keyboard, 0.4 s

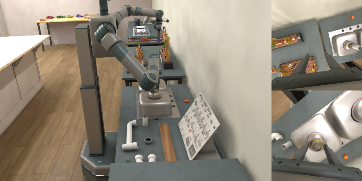R 117 803 1748, 0 100 0, 69 0 72, 67. L 204 558 2350, 0 100 0, -10 0 -99, 67. Base. Camera 984, -2 42 91, 100 4 0

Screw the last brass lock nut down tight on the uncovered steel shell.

R> q47
